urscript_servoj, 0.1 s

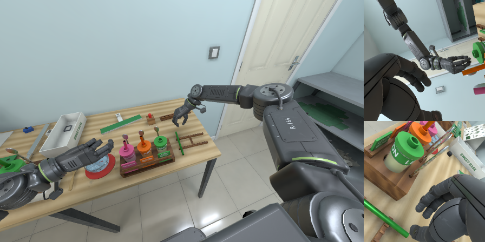R joints 94 40 -114 70 139 -55 -77, 586 -188 125, 3 1 -100, 7 100 1, 18, tips 13 24 104, 20 55 105, 5 54 105, -8 34 55, -18 33 50. L joints 33 76 -46 130 -34 13 39, 460 138 253, 85 -42 -31, 36 90 -24, 36, tips 12 -15 104, 20 -64 105, 6 -64 105, -8 -34 55, -18 -33 49. Torso joints 773. Base. Head -20 43. Camera 131 -28 598, 69 -25 -68, -35 -94 0
servoj([1.6425, 0.6998, -1.9842, 1.2133, 2.4235, -0.9603, -1.3477]) # right
rq_move(199) # right
set_thumb([0.013, 0.024, 0.104]) # right
set_index([0.020, 0.055, 0.105]) # right
set_middle([0.005, 0.054, 0.105]) # right
set_ring([-0.008, 0.034, 0.055]) # right
set_little([-0.018, 0.033, 0.050]) # right
servoj([0.5682, 1.3326, -0.8014, 2.2772, -0.5945, 0.2317, 0.6774]) # left
rq_move(142) # left
set_thumb([0.012, -0.015, 0.104]) # left
set_index([0.020, -0.064, 0.105]) # left
set_middle([0.006, -0.064, 0.105]) # left
set_ring([-0.008, -0.034, 0.055]) # left
set_little([-0.018, -0.033, 0.049]) # left
set_torso([0.773])
set_base([0.000, 0.000, 0.0000])
set_head([-0.3524, 0.7501])

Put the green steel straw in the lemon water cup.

servoj([1.5510, 0.6765, -1.9669, 1.1633, 2.4178, -0.9190, -1.4031]) # right
rq_move(198) # right
set_index([0.020, 0.055, 0.106]) # right
set_middle([0.005, 0.055, 0.105]) # right
servoj([0.4496, 1.4203, -0.5818, 2.1294, -0.3810, 0.5921, 0.5796]) # left
set_thumb([0.012, -0.016, 0.104]) # left
set_head([-0.3494, 0.7501])
